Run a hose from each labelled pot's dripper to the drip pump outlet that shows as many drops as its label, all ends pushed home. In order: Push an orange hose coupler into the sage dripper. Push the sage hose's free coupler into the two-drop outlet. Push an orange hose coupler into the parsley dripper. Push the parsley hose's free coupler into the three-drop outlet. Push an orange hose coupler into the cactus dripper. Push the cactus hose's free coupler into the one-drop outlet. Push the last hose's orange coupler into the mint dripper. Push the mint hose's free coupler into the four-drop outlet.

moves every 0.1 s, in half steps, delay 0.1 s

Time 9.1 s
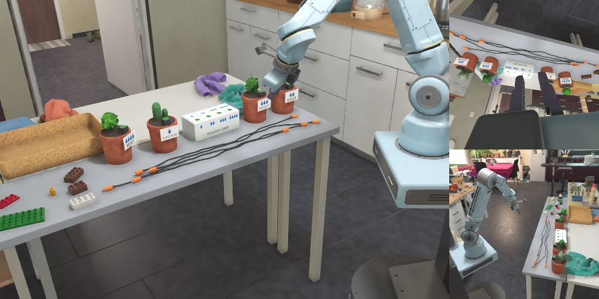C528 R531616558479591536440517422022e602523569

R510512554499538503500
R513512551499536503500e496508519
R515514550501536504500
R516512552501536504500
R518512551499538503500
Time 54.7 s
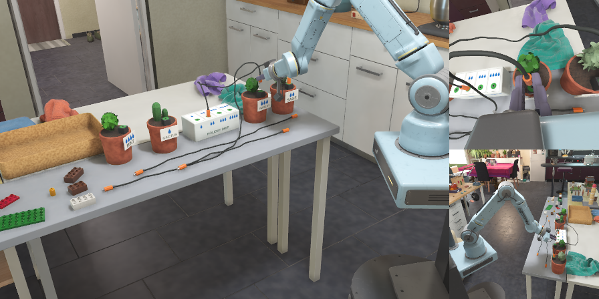C528 R525637650446547570579500561012e587541593

R502532499
R502524499
R500518500
R500514500
R500518500
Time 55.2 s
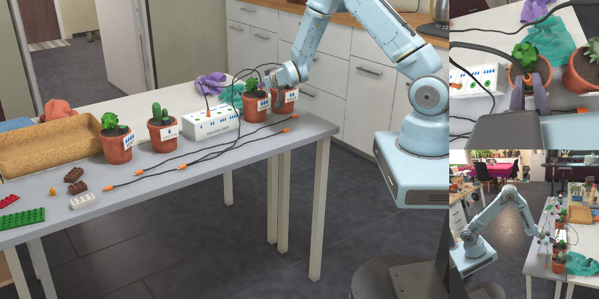C528 R526643650446546570579500561012e584546597

R500522500
R500526500497500499500
R500530500
R500534500
R500528500
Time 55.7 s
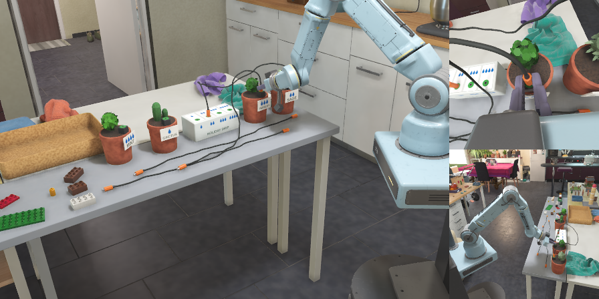C528 R526645650445544571579500561012e583548598

hold
hold
R500520500496500498500
R500514500499500498500
R500508500
R500502500497500499500
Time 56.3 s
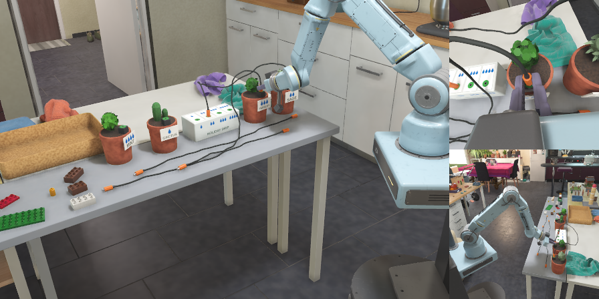C528 R526645650445542572579500561012e582548598

hold
R500502500499500498510
hold
hold
hold
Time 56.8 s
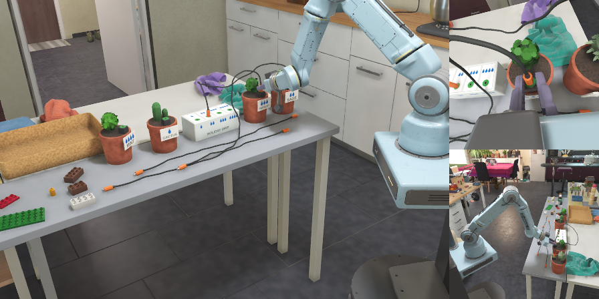C528 R525645650445543571579500561023e582548598

R502500499
R504496495
R507490486
R519484470496500498500
R531484457491500494484
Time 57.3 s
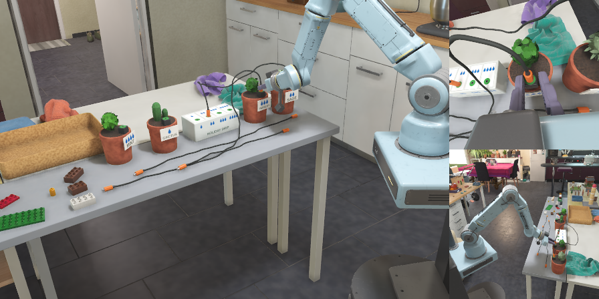C528 R527643648445544571579500561022e583547597

R538486450484500487500
R544488444475500481500
R548486439471500479500
R550484432471500479500e548446450
R556482426474500479500
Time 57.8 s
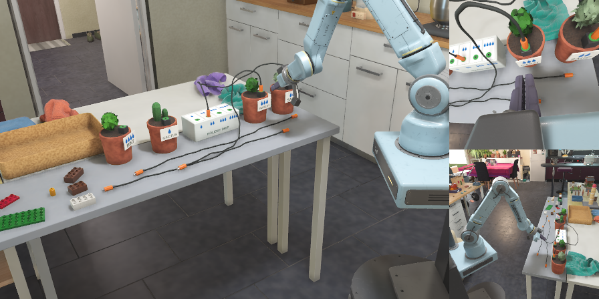C528 R539639633453565560579501561003e592534586

R556480426476502482500
R537474436476510490500
R513472455477518499500
R498478472481516501500
R491486487488510501500
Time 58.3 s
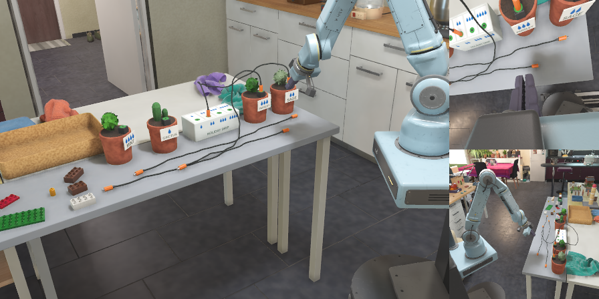C528 R548633616464580547584506553003e602523570

R489492491493508500500
R490494490494508499500
R489492491494508502500e490500471
R486490493495506503500e505498497
R489490495494506502500e517496518
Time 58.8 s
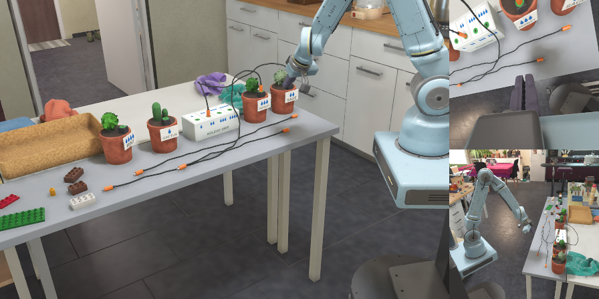C528 R545630613467583544588511546003e600522560

R489490491491508501500e518496524
R481492486488510501500
R475492485488512501500
R474492484488512501500
R470492481486514500500e503504529
